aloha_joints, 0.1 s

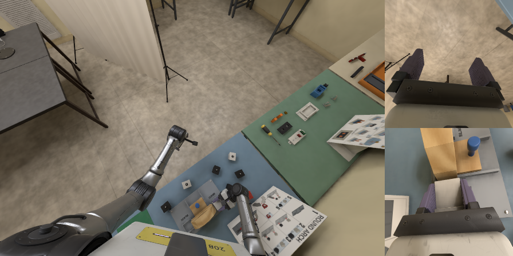R joints -19 10 -7 78 47 -98 41, 103 -173 878, -58 58 -57, 71 71 0, 45. L joints 7 -1 -17 86 3 -92 85, 431 123 984, 1 -2 -100, -93 37 -2, 94. Torso joints 679. Base. Head 10 68. Camera 216 10 1803, 37 7 -93, 17 -98 0
[0.125, -0.011, -0.294, 1.506, 0.046, -1.612, 1.488, 1.00, -0.338, 0.167, -0.119, 1.356, 0.828, -1.707, 0.716, 0.48, 0.679, 0.000, 0.000, 0.000, 0.175, 1.187]

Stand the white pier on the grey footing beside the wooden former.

[0.125, -0.011, -0.294, 1.506, 0.046, -1.612, 1.488, 1.00, -0.341, 0.165, -0.118, 1.356, 0.825, -1.699, 0.717, 0.37, 0.679, 0.000, 0.000, 0.000, 0.175, 1.187]
